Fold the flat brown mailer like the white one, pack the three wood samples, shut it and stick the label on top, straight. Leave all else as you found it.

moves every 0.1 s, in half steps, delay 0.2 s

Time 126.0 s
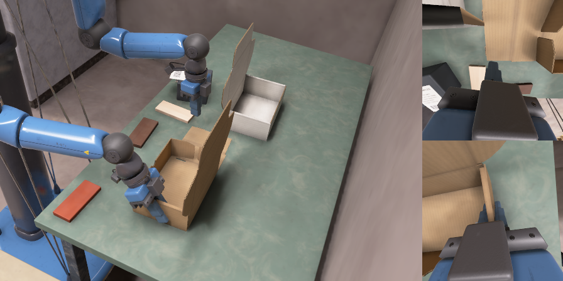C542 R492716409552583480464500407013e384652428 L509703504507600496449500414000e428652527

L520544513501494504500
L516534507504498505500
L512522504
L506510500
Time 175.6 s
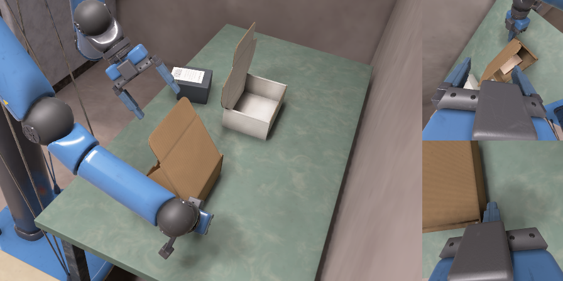C542 R514710407525576560592500461000e432635405 L486643435564571472424560477094e430651512

R498498501
hold
hold
R501500502 L504500499
R498504505 L517506493
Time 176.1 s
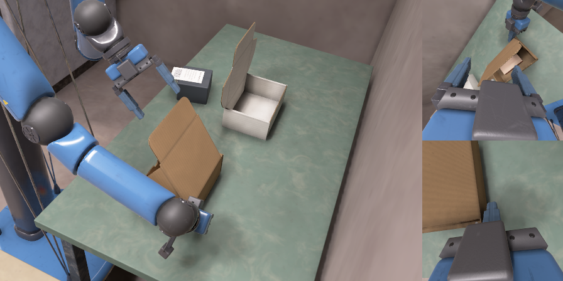C542 R514710407525576560592500461000e432636405 L486643435564571472424560477094e430651512

R497508510 L532510487
R496510512 L535512486
R497508510 L529514486
R498504505 L518518491
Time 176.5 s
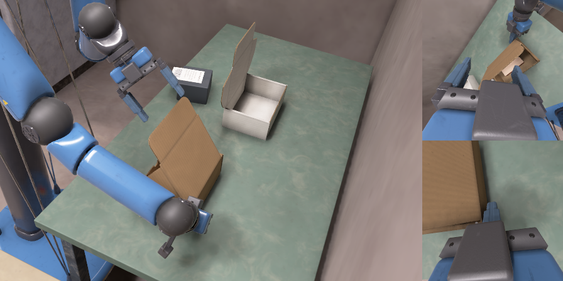C542 R513711408525576560592500461000e432636406 L489644434564571472424560477094e431650511

R499502503 L506520498
L498520501
L496522501
L494530502
